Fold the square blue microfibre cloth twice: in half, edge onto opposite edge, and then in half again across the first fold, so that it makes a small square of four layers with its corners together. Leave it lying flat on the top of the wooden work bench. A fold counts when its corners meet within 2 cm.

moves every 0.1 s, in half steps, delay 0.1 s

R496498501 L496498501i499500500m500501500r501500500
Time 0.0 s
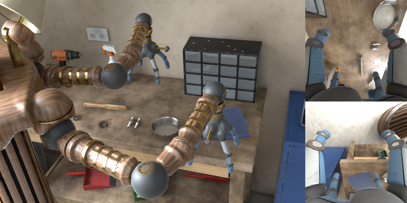C534 R541752532500600500456500590195t500390679i609500679m500609679r391500679e482695447 L475744681500600500544500410196t500610679i610500679m500390679r390500679e445687582

R499498506t500506500i494500500m500494500r506500500 L500498500499498498500t500494500i494500500m500506500r506500500
R503498510500498497500t500512500i489500500m500489500r511500500 L503500498499492498500t500488500i488500500m500512500r512500500
R506498521499496496500t500511500i489500500m500489500r511500500 L509500495496486498500t500489500i488500500m500512500r512500500
R509498531498496494500t500509500i489500500m500489500r511500500 L514500492493480498500t500491500i489500500m500511500r511500500
R515502542498494491500t500506500i489500500m500489500r511500500 L520502490492474496500t500494500i489500500m500511500r511500500
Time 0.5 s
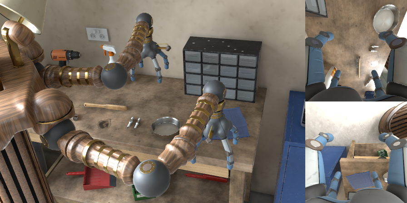C534 R543752535502600500454501589176t500402679i598500679m500598679r402500679e483695449 L477744680501600498551498414176t500598679i597500679m500403679r403500679e445687583

R517504548499492488500t500505500i489500500m500489500r511500500 L524504489491470495500t500495500i489500500m500511500r511500500
R518506552499492488500t500505500i489500500m500489500r511500500e527498537 L529506488489468493500t500495500i489500500m500511500r511500500e504496512
R520508555499492488500t500507500i489500500m500489500r511500500e528498542 L529506488489468493500t500493500i489500500m500511500r511500500e503492510
R520510558500492490500t500508500i489500500m500489500r511500500e530504545 L529508488491468495500t500492500i489500500m500511500r511500500e503496510
R520512561500492490500t500508500i489500500m500489500r511500500 L529512488489466496500t500491500i489500500m500511500r511500500
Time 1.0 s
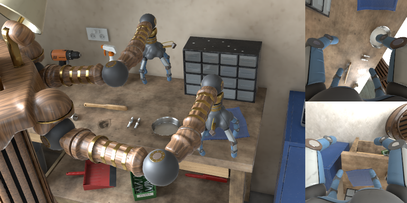C534 R550755551512599499447507585147t500413679i580500679m500580679r420500679e492695461 L486746675508599489576487436147t500587679i579500679m500421679r421500679e446686585

R519516564499492488500t500508500i489500500m500489500r511500500 L530514487489466493500t500491500i488500500m500512500r512500500
R518518565499492488500t500509500i489500500m500489500r511500500 L531516488489468493500t500491500i488500500m500512500r512500500
R519520566499492488500t500509500i488500500m500488500r512500500 L533518490491468495500t500491500i488500500m500512500r512500500
R519522569500492487500t500509500i488500500m500488500r512500500e527510557 L534518491491468495500t500491500i488500500m500512500r512500500
R519526574500492487500t500509500i488500500m500488500r512500500e526510559 L533520490489468493500t500491500i488500500m500512500r512500500e503502508
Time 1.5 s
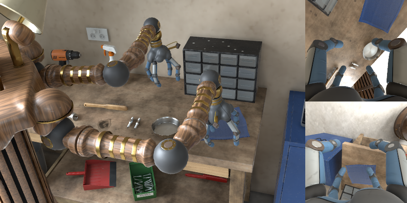C534 R556761569522598498442514580117t500427679i563500679m500563679r437500679e499697475 L497751672517597484592479466116t500573679i562500679m500438679r438500679e446687587

R521526575499492488500t500511500i489500500m500489500r511500500 L534522491489466493500t500489500i495500500m500505500r505500500e503502508
R519530576499492488500t500512500i494500500m500494500r506500500 L537524492491466495500t500488500i494500500m500506500r506500500e502508503
R519532579499492488500t500512500i496500500m500496500r504500500 L537528492491468495500t500488500i496500500m500504500r504500500e504512505
R520534581500492490500t500504499i498500499m500498499r502500499 L537530492491468495500t500499499i497500499m500503499r503500499e504510505
R521534585501492489500t500507498i488500497m500488497r512500497 L538530493492466493500t500493498i486500497m500514497r514500497
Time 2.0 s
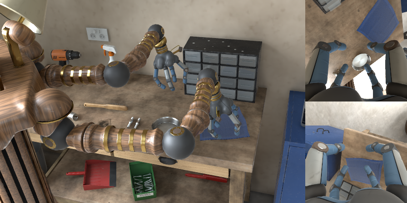C534 R563769589530595499438521576092t500442679i553500679m500553679r447500679e505700490 L507758669526595481596473496092t500557679i554500679m500446679r446500679e447688587

R520536588500492487500t500503500i499500500m500499500r501500500 L539530492491466492500t500496500i499500500m500501500r501500500
R519538589500492487500t500505500i494500499m500494499r506500499 L541532494489468493500t500496501
R519540586499492488500t500513497i485500495m500485495r515500495e509524587 L539538495491470495500t500500501i503500501m500497501r497500501e506512511
R519544586500494490500t500502501i504500501m500504501r496500501e505526588 L539544498494472495500t500498500i503500500m500497500r497500500e506524508
R514544580500494490500t500499501e500532581 L533544500494476495500
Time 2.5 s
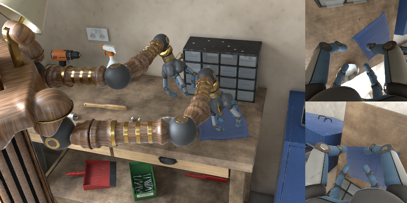C534 R570780613539592500435527571069t500452677i541500676m500541676r459500676e509706512 L520768667536592482591470528085t500554679i551500679m500449679r449500679e447691587

R510542568501494492500i512500503m500512503r488500503e497530568 L527544499495480497500t500498500
R507532551501496494500 L520534500496486495500
R503524533501498494500t500499500 L513524497498490497500
R502510522 L506508501
L500502500
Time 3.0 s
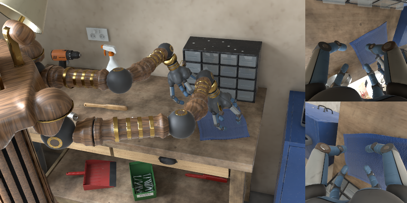C534 R573790628544590501434531568084t500448679i552500679m500552679r448500679e508711529 L527778667540590484585470543085t500552679i552500679m500448679r448500678e448696588

hold
hold
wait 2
L496498501
R496496501 L494496502
L494496502
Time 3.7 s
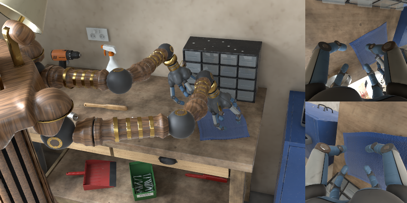C534 R573790629544590502434531569084t500448679i552500679m500552679r448500679e508712530 L527778667541590484585469543085t500552679i552500679m500448679r448500678e448697588

R496496501
hold
hold
R499506498
R499514498
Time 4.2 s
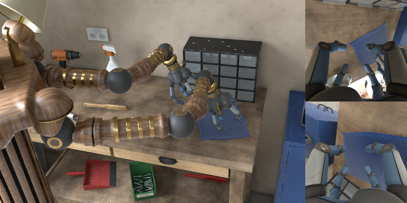C534 R573790629544590502434531569084t500448679i552500679m500552679r448500679e508712530 L527778667541590484585469543085t500552679i552500679m500448679r448500678e448697588

R500518497
R500520497
R498518497
R497512500
R497504500
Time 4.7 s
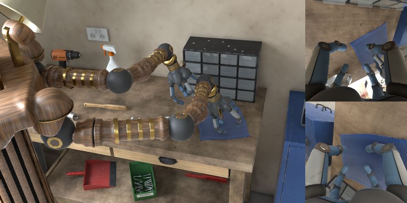C534 R573796628544590502434531569084t500448679i552500679m500552679r448500679e508715529 L527778667541590484585469543085t500552679i552500679m500448679r448500678e448697588

R497500500
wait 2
R497500500
R497502500
hold
R498500501
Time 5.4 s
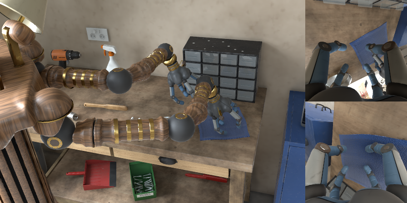C534 R573797628544590502434531569084t500448679i551500678m500552679r448500679e508716529 L527778667541590484585469543085t500552679i552500679m500448679r448500678e448697588

Ri501500501
Rm500501501
hold
R496500501500506500500i502500501
R494500499500514500500m501501500
R492502499499518498500 L498500501
R490502500499520498500
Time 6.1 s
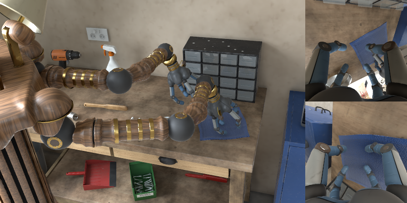C534 R573797628543590500438530572084t500448679i551499679m500552679r448500679e508716531 L527778667541590484585469543085t500552679i552500679m500448679r448500678e448697588

R491500502500522500500i503501500m500502500e497498535 L499498498
R492500499500524500500i503502500e496502534 L500498497
R493500501499522498500 L503500498
R494500499499522498500i503502500m500502501 L505502496
R494502499500522500500m500502501 L509506493
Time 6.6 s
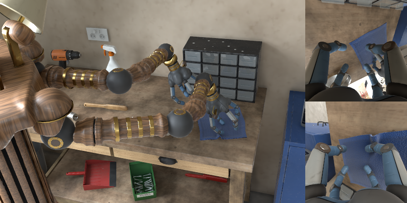C534 R572797627543590490454531583084t500448679i552499679m500552678r448500679e507716536 L528778667541590484585469543085t500552679i552500679m500448679r448500678e448697588

R497500500500520500500i503502501 L516508488
R503488500500514500500 L519508485
R510478503m499502501 L522510486
R522478506i500501500 L530514479
R535482509499500498500i498499500m500499500 L539518472
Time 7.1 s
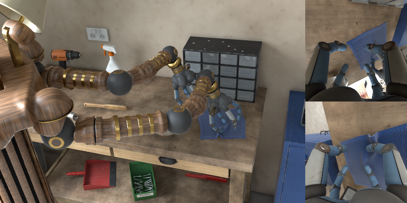C534 R573795626540590485466530589086t500448679i554501679m500553679r448500679e506716541 L533781663540590484585469543085t500552679i552500679m500448679r448500678e448699587

R554484514e487494555 L554526463
R568486515e483496572 L565530457
R569490517e474506581 L561528458
R564494514e469508587 L554524463500498497500
R549494510 L541518471
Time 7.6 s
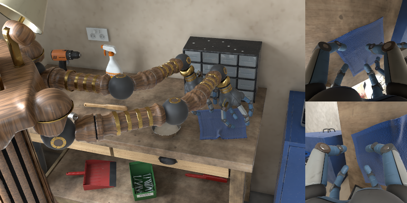C534 R589792630540590484466531589085t500448679i552500679m500553679r448500679e502715555 L549788653540590484585470543085t500552679i552500679m500448679r448500678e449705589

R532494508 L525512480
R514496505 L511502491
R500496500 L502498499
R496496498
L497498500
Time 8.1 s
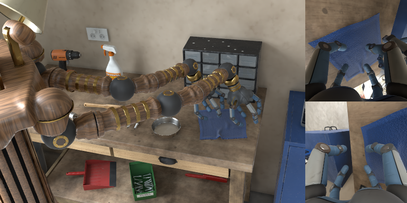C534 R598791632540590484466531589085t500448679i552500679m500553679r448500679e497715567 L556791648541590485585469544085t500552679i552500679m500448679r448500678e449708590

hold
hold
hold
R492496496
R490496497
